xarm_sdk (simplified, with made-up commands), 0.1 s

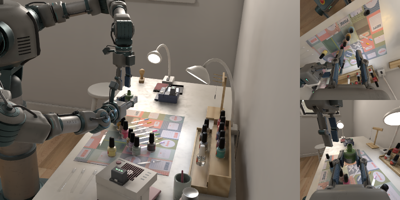R 495 -71 177, 39 92 -2, 92 -39 1, 30. L 462 17 199, 0 -1 -100, 63 78 0, 34. Base. Camera 601 -1226 684, -2 92 -40, 100 4 4
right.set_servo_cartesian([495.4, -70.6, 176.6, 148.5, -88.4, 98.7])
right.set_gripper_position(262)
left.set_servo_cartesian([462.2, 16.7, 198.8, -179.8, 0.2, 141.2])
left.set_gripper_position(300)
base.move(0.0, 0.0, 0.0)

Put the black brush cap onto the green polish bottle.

right.set_servo_cartesian([495.3, -70.7, 176.6, 144.4, -88.4, 102.9])
right.set_gripper_position(0)
left.set_servo_cartesian([444.7, 64.1, 170.8, -179.7, 0.0, 157.7])
base.move(0.0, -0.2, 0.0)
